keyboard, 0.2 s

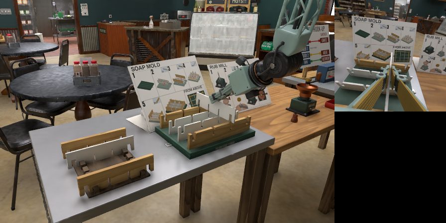R 202 353 994, -43 59 69, 85 0 53, 5. Base. Camera 510, 0 38 92, 100 -1 0

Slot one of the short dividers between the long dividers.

> a1 f12 w1 x4
